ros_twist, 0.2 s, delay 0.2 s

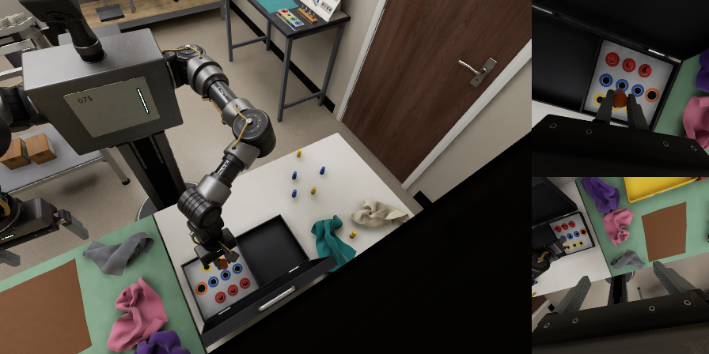R 547 -175 1303, 0 0 -100, 0 -100 0, 110. L 621 122 962, 25 4 -97, 16 -99 0, 23. Base. Camera 880 98 1835, -47 28 -84, 45 89 5

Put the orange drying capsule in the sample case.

right_twist: {linear: {x: 0.000, y: -0.002, z: 0.000}, angular: {x: 0.00, y: 0.00, z: 0.00}}
right_gripper: {position: 0.110}
left_twist: {linear: {x: 0.029, y: -0.158, z: -0.074}, angular: {x: 0.00, y: 0.00, z: -0.16}}
left_gripper: {position: 0.019}
cmd_vel: {linear: {x: 0.000, y: 0.000}, angular: {z: 0.00}}
